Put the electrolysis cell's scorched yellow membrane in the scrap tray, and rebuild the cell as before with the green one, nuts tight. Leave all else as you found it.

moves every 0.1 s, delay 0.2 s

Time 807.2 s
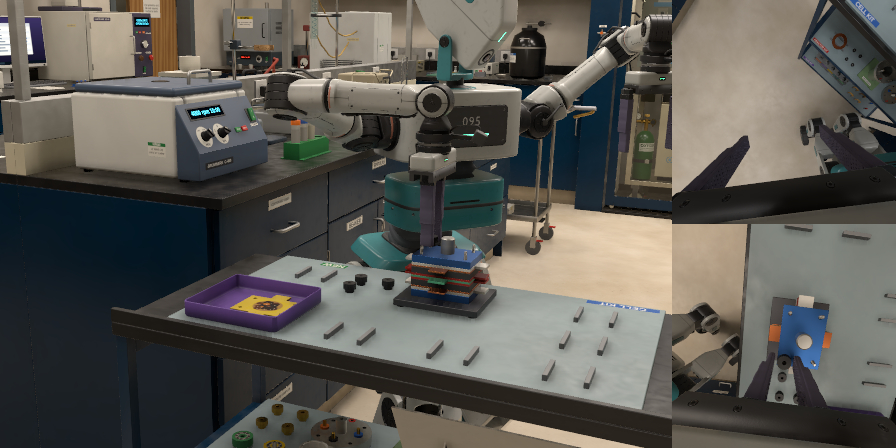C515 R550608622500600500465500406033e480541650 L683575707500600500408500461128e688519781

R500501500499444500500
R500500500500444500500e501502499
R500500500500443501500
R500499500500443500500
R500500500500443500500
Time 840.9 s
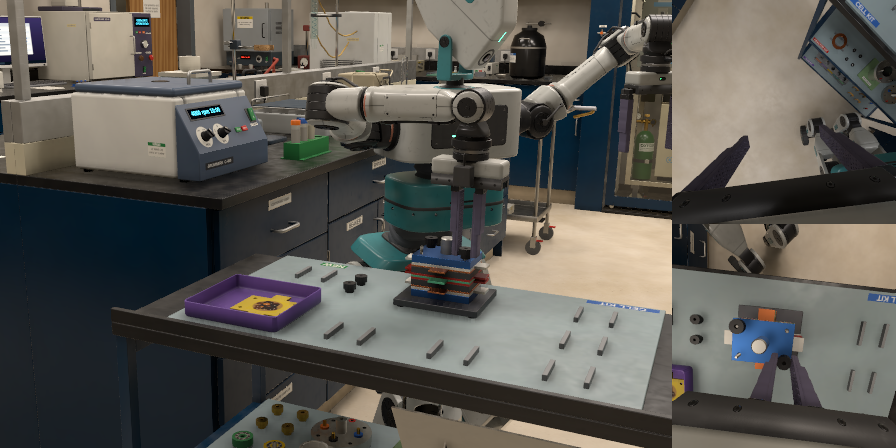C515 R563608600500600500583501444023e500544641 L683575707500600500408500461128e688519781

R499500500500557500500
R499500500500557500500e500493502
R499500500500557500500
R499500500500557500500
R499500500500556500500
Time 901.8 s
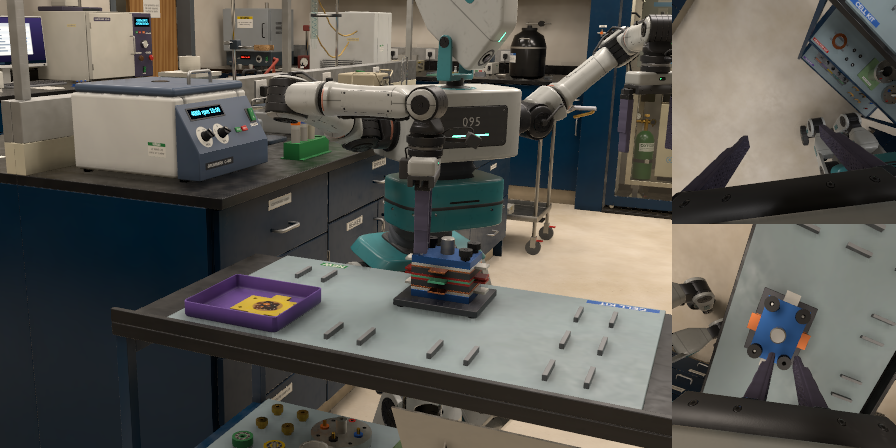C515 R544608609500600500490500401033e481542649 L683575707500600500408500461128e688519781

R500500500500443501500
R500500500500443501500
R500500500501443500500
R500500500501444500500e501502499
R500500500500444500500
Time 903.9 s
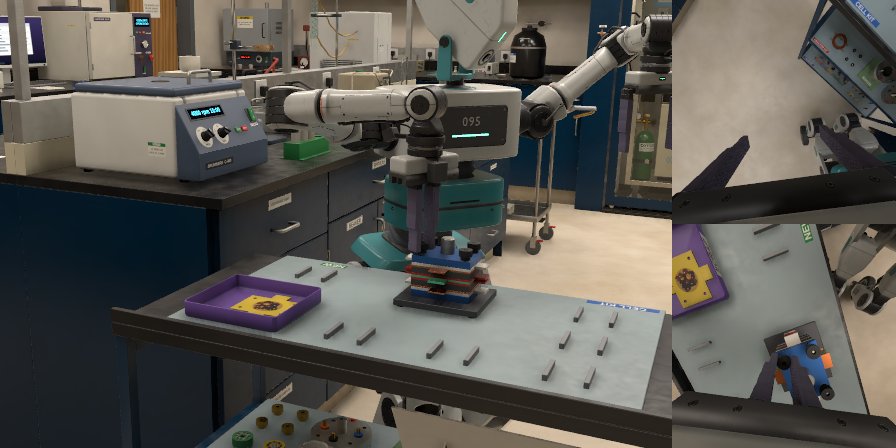C515 R544608609500600500587500550024e480547648 L683575707500600500408500461128e688519781

R500501500500557500500
R500501500500557500500
R500501500500557500500e501495501
R500501500500557500500
R500501500500557500500
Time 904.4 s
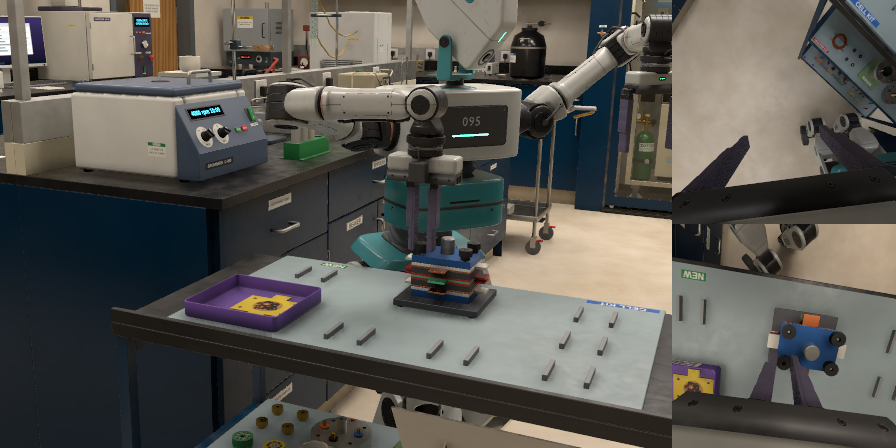C515 R544608609500600500585500448024e480545649 L683575707500600500408500461128e688519781

R500501500500557500500
R500501500500557500500e500494502
R500501500500557500500
R500501500500557500500
R500501500500557500500
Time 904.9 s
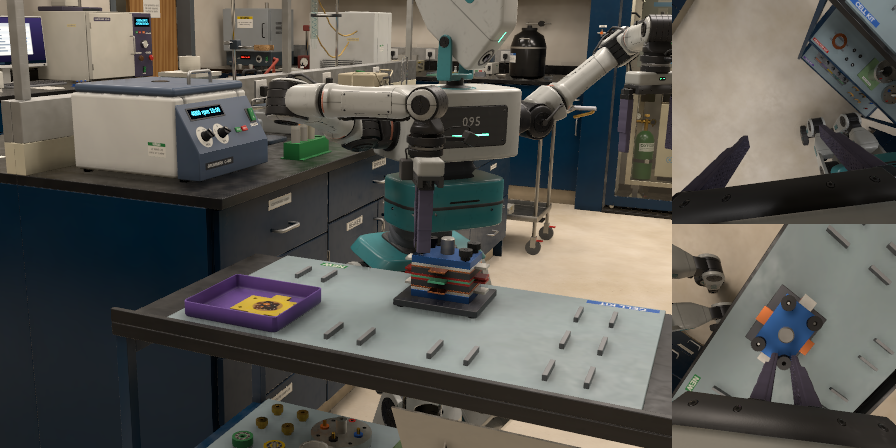C515 R544608609500600500495500400024e481543649 L683575707500600500408500461128e688519781

R500501500500557500500e500494502
R500501500500556500500
R500501500500556500500
R500501500500557500500
R500501500500557500500e501493502
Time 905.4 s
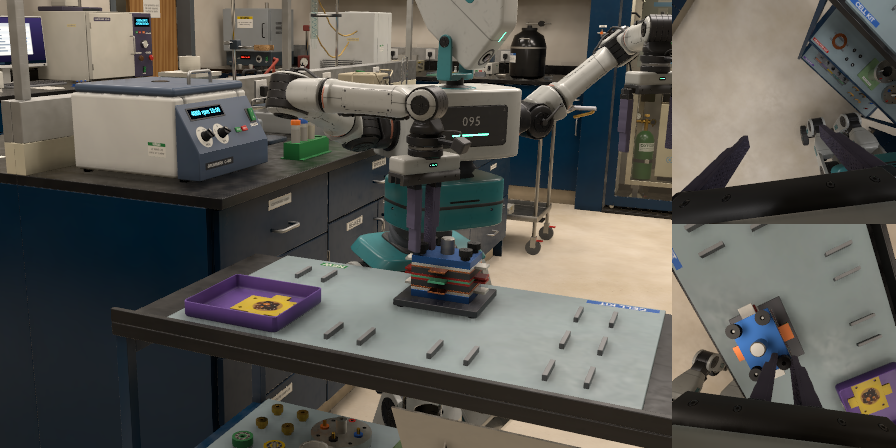C515 R544608609500600500410500457024e481540650 L683575707500600500408500461128e688519781

R500501500500557500500
R500501500500557500500
R500501500500557500500
R500501500500557500500e503492502
R500501500500557500500
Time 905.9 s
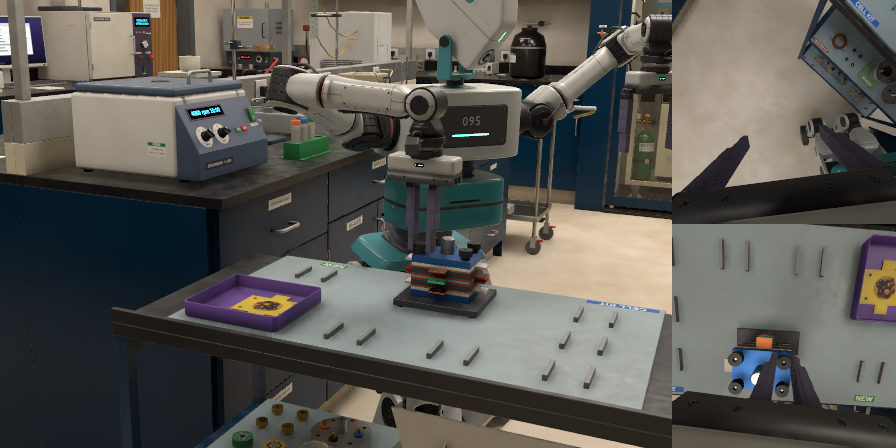C515 R544608609500600500419500559024e481538651 L683575707500600500408500461128e688519781

R500501500500555500500
R500501500500547500500
R500501500500539500500
R501501500500535500510e505488503
R500501500500524500500e507483505
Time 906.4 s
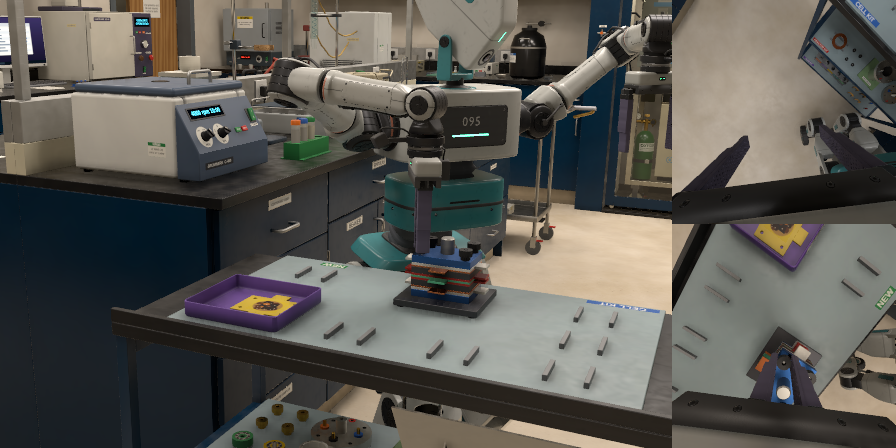C515 R544608609500600500508500600024e482534652 L683575707500600500408500461128e688519781

R500501500500510500500
hold
R500499499500499500500
R500499500500483500500
R501500500500460500500e495514495
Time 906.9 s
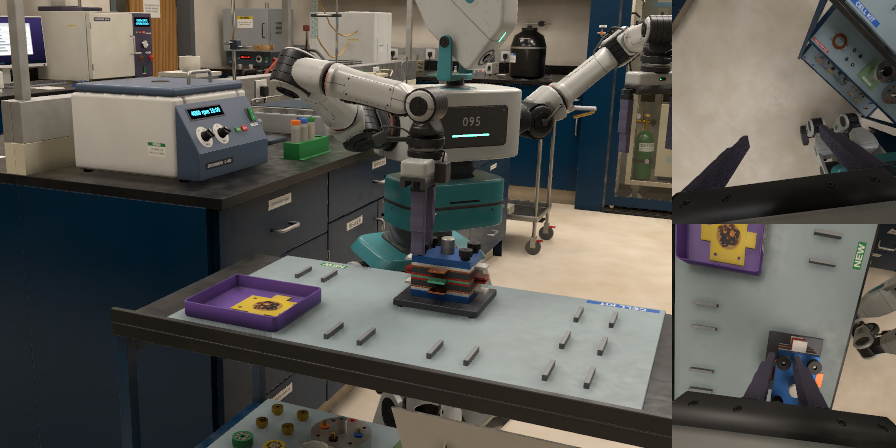C515 R544608609500600500542500591034e484530653 L683575707500600500408500461128e688519781

R500500500500446500500
R499500499500443500500
R500500500500443500500
R500500500500443500500
R500500500500444500500
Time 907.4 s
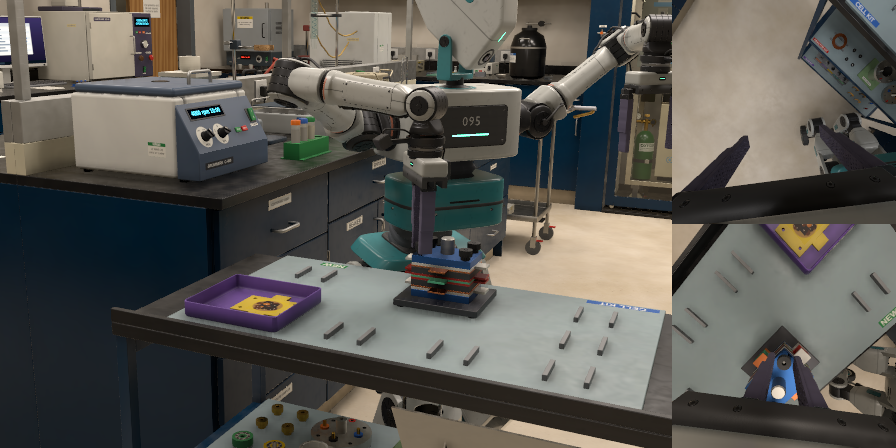C515 R544608609500600500472500596034e482535651 L683575707500600500408500461128e688519781

R500500500500444500500e499504499
R500500500500443500500
R500500500500443500500
R500501500500443500500
R500500500500443500500e499502500
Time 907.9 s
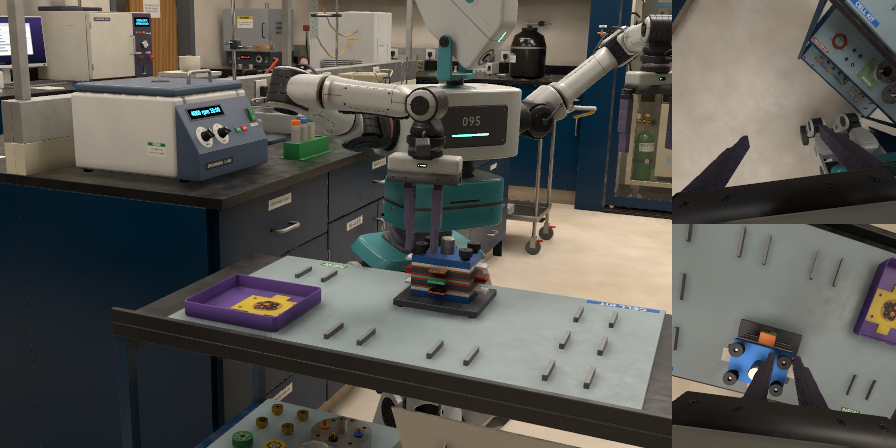C515 R544608609500600500402499521034e481539650 L683575707500600500408500461128e688519781

R500500500500443500500
R501500500500443500500
R500501500500443500500
R499500500500443500500e498503500
R500500500500444500500
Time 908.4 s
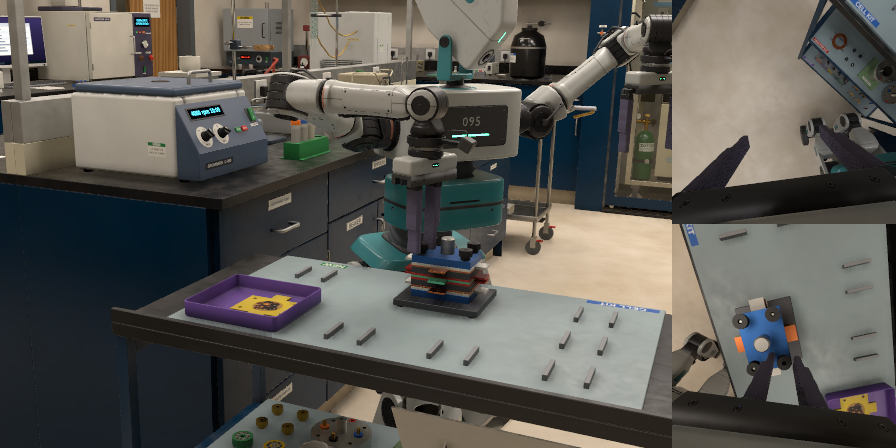C515 R544608609499600500435500424034e481541649 L683575707500600500408500461128e688519781

R501500500500444500500
R500500500501443500500
R499500500501443500500e499502500
R500500500500443500500
R500500500500443500500
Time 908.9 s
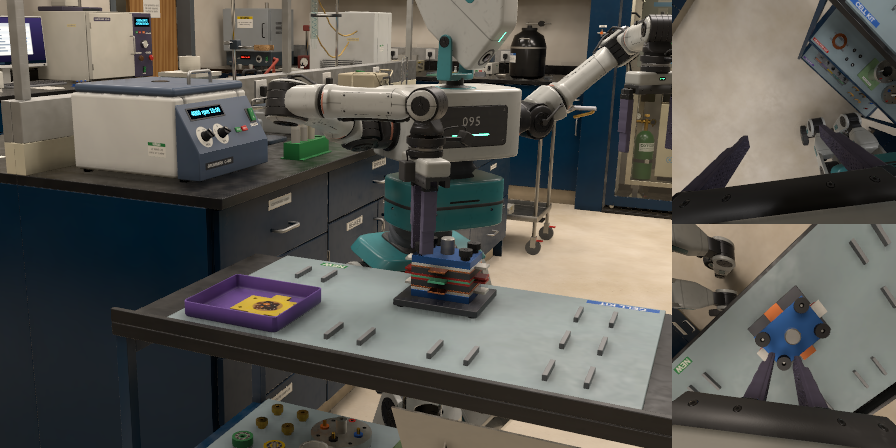C515 R544608609500600500536500407034e480544649 L683575707500600500408500461128e688519781

R500500500500443501500
R500500500500443500500e501502499
R500500500500443500500
R500500500500444500500
R500500500500444501500
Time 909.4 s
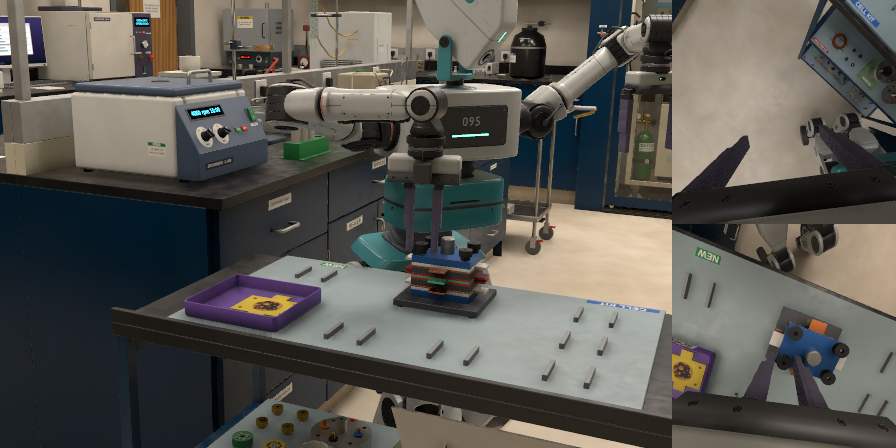C515 R544608609500600500599500488034e480546648 L683575707500600500408500461128e688519781

R500500500500444500480e501501499
R500500500500460500500
R500500500500483500500
hold
hold
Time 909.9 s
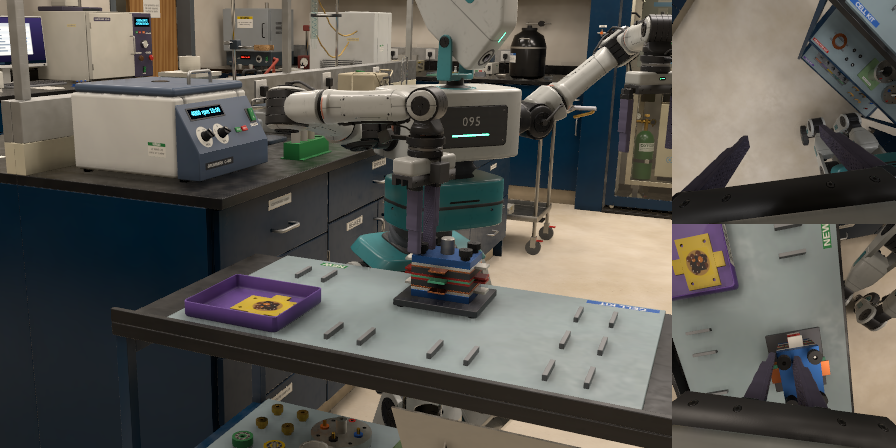C515 R544608609500600500566500575024e480547648 L683575707500600500408500461128e688519781

hold
R500501500500524500500
R500501500500548500500
R500501500500556500500e500496501
R500501500500556500500
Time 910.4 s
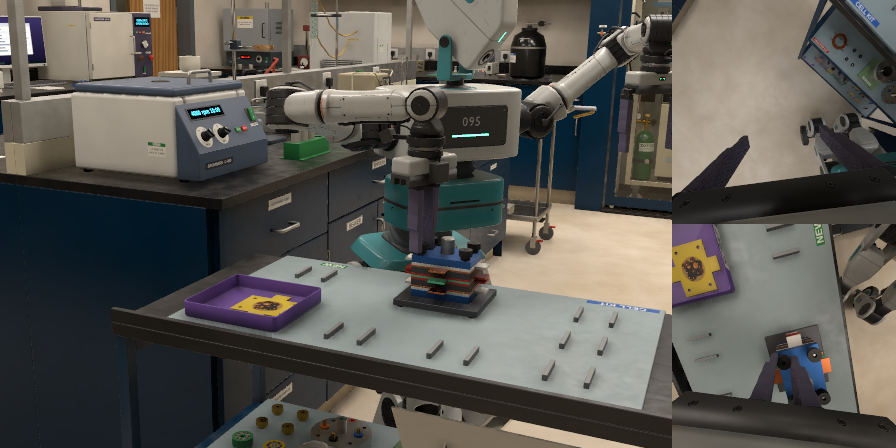C515 R544608609500600500581500559023e480547648 L683575707500600500408500461128e688519781

R500501500500557500500
R500501500500557500500e500496501
R500501500500557500500
R500501500500557500500
R500501500500557500500e500495502
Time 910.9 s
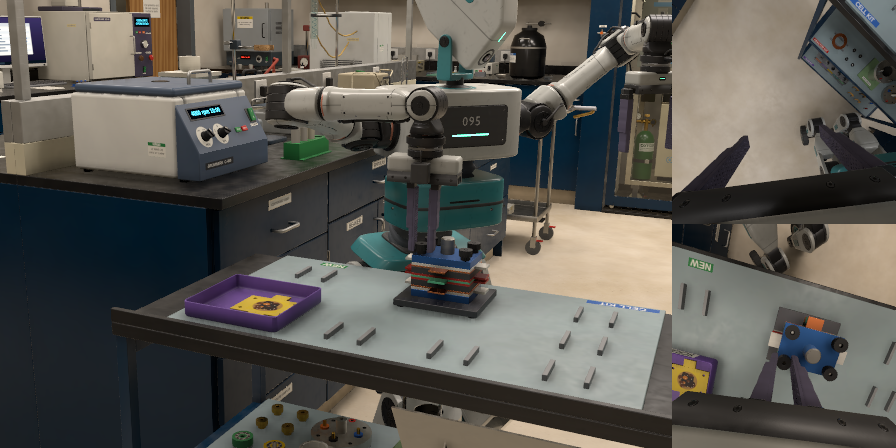C515 R544608609500600500591500458023e480545648 L683575707500600500408500461128e688519781

R500501500500557500500
R500501500500557500500
R500501500500557500500
R500501500500557500500e499495502
R500501500500557500500
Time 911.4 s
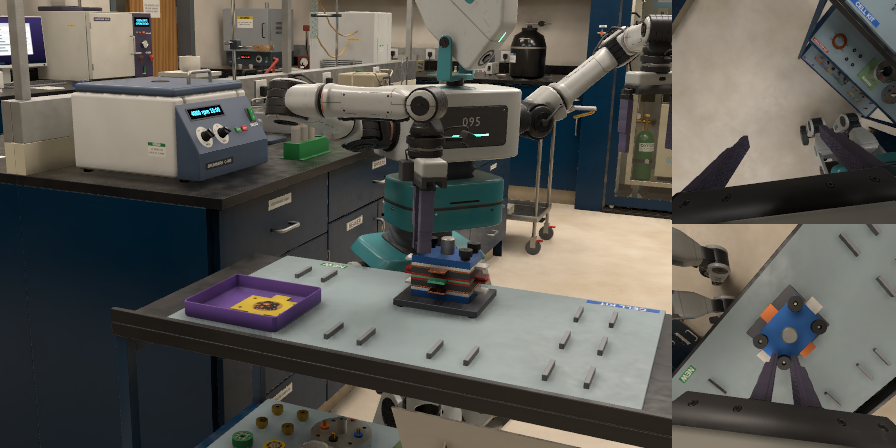C515 R544608609500600500505500400023e481543649 L683575707500600500408500461128e688519781

R500501500500556500500
R500501500500556500500
R500501500500557500500e501493502
R500501500500557500500
R500501500500557500500
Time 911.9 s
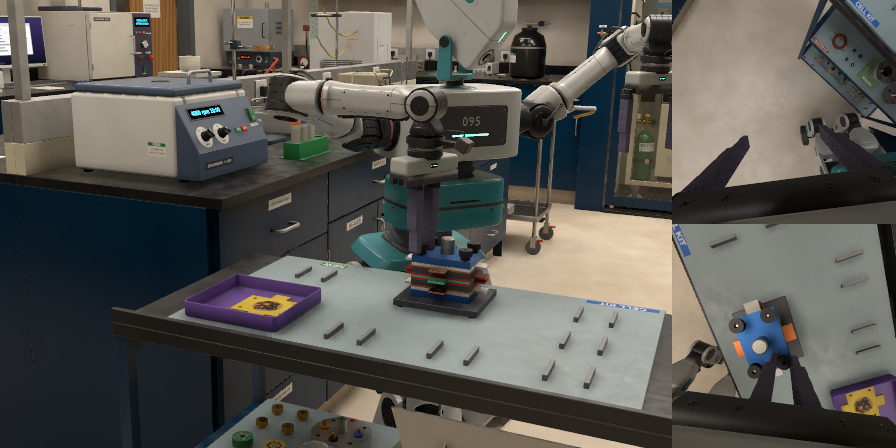C515 R544608609500600500415500447023e481542650 L683575707500600500408500461128e688519781

R500501500500557500500
R500501500500557500500e501494502
R500501500500557500500
R500501500500557500500
R500501500500557500500
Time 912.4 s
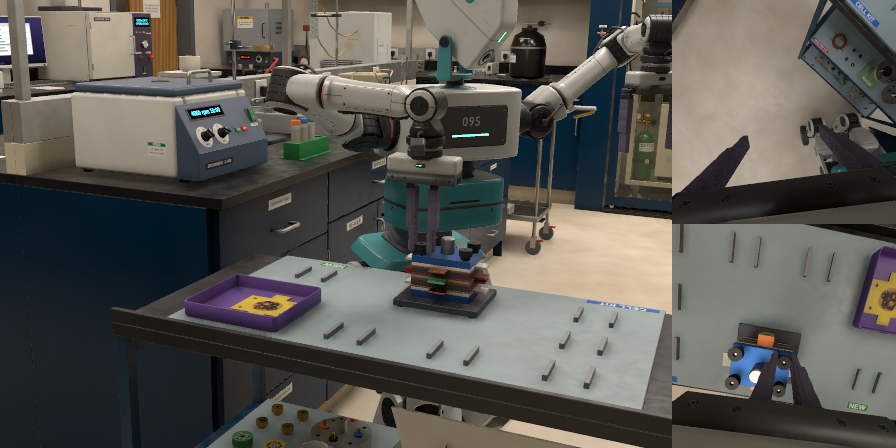C515 R544608609500600500413500550023e481538650 L683575707500600500408500461128e688519781

R500501500500557500500e502492502
R500501500500555500500
R500501500500548500500
R500501500500541500500
R500501500500536500510e504488504
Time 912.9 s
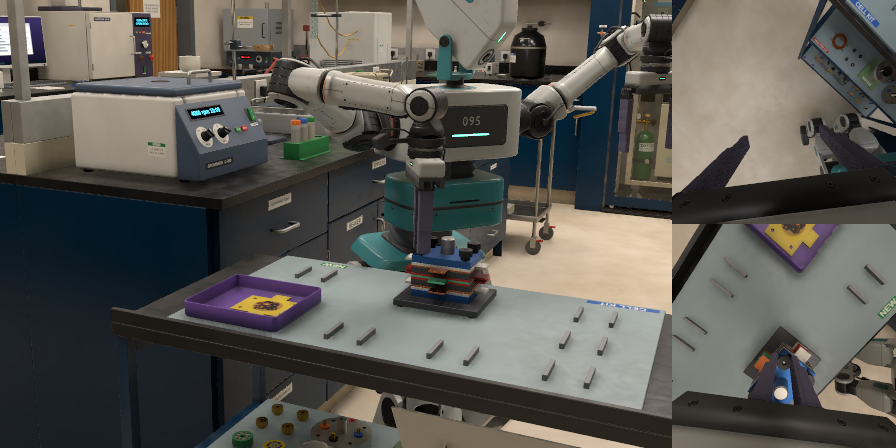C515 R544608609500600500500500600023e482535651 L683575707500600500408500461128e688519781

R500501500500523500500
hold
hold
hold
hold
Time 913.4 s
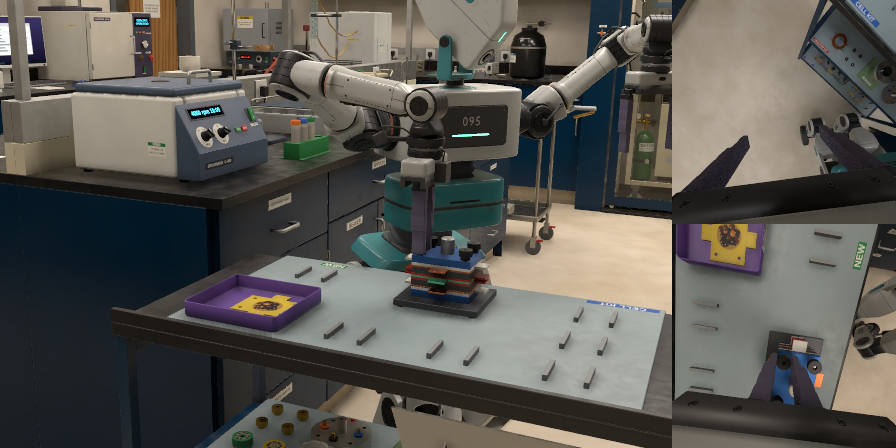C515 R544609609500600500542500591033e483531653 L683575707500600500408500461128e688519781

R500499500500497500500e501497501
R500500500500478500500
R501500500500456500500e496512496
R500500500500446500500
R499500499500444500500
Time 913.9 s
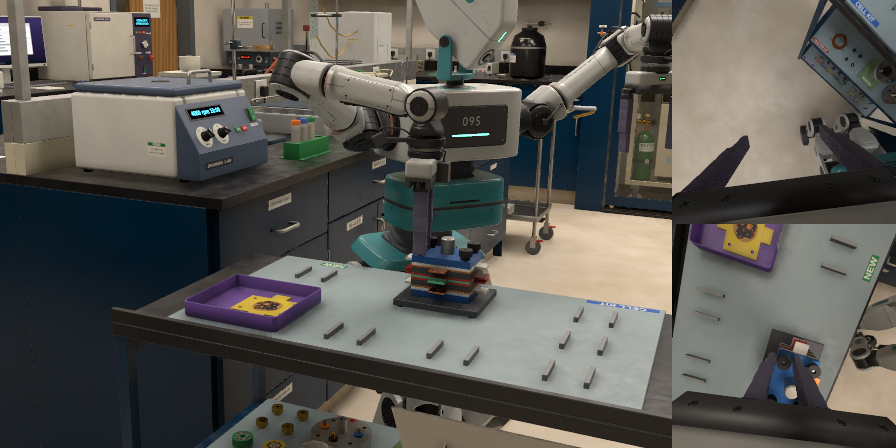C515 R544609609500600500520500598033e484531652 L683575707500600500408500461128e688519781

R500500500500443500500
R500500500500443500500
R500500500500443500500
R500500500500444500500e499504499
R500500500500444500500
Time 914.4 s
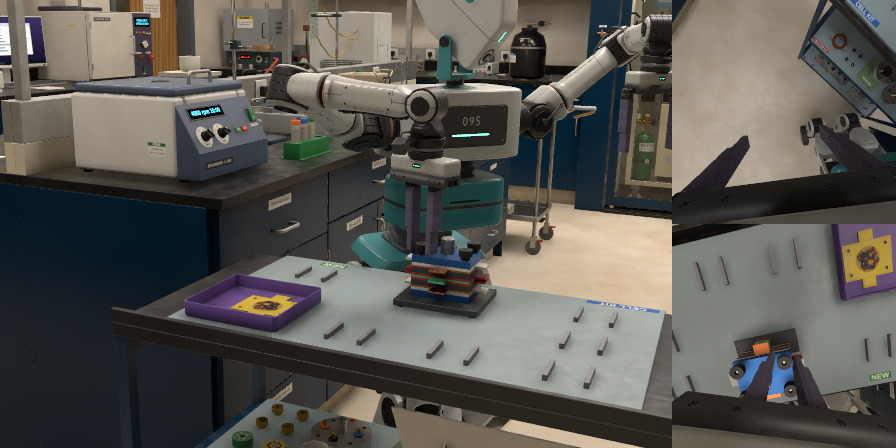C515 R544609609500600500424500565033e482537651 L683575707500600500408500461128e688519781

R500500500500443500500
R500501500500443500500
R500500500500443500500e499502500
R500500500500443500500
R500499500500443500500
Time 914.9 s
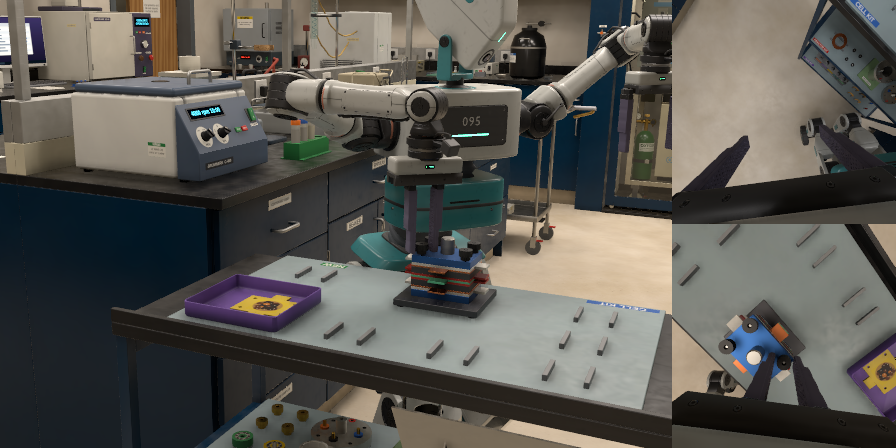C515 R544609609500600500407500464033e481541650 L683575707500600500408500461128e688519781

R500500500500443500500
R500501500500444500500e500503499
R500500500500444500500
R500499500500443500500
R500500500500443500500
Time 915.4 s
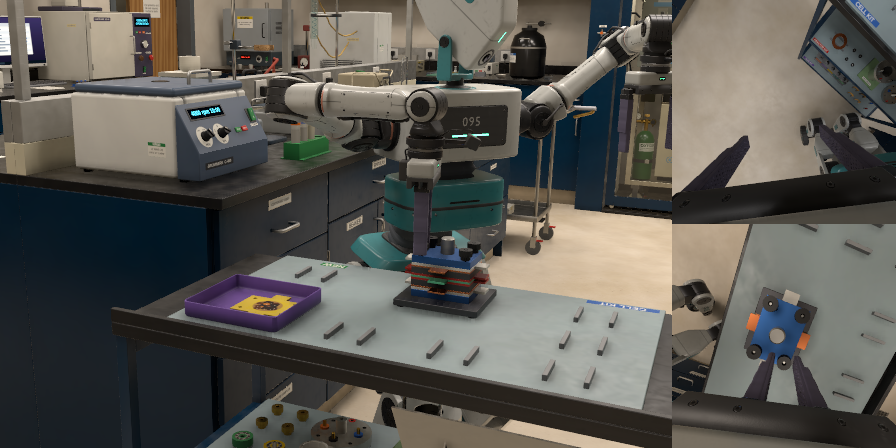C515 R544609609500600500477500403033e480543649 L683575707500600500408500461128e688519781

R500501500500443500500e501501499
R500501500500443501500
R500500500500443501500
R500500500501443500500
R500500500501444500500
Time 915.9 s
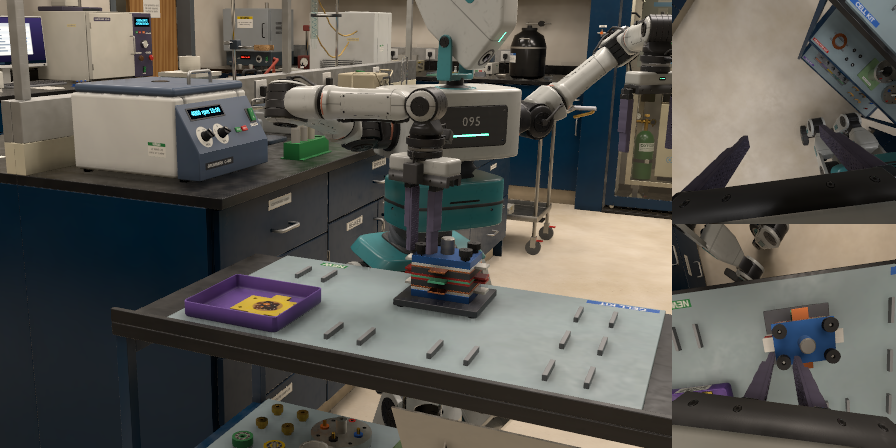C515 R544609609500600499581500442033e480544649 L683575707500600500408500461128e688519781

R500500500500444500500e501501499
R500500500499443500500
R500499500500443500500
R500500500500446501481
R500501500500465500500
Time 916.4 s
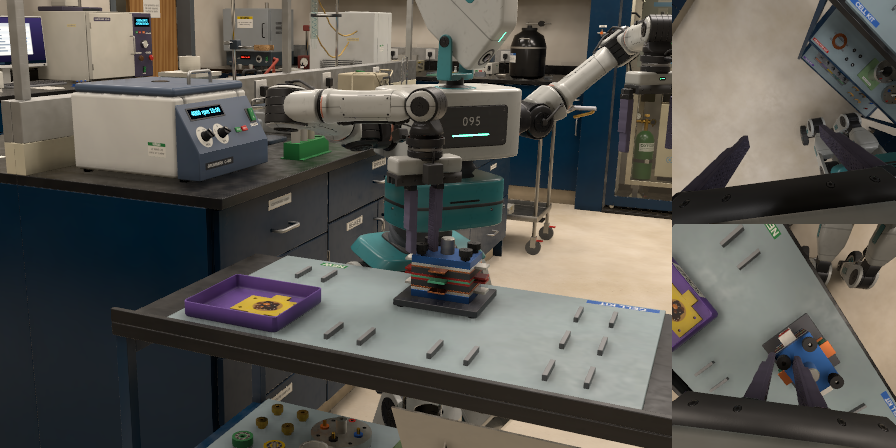C515 R544609609500600500590500544033e480547648 L683575707500600500408500461128e688519781

R500500500500486500500
hold
hold
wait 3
R500500500500524500500e501494501
R500500500500548500500
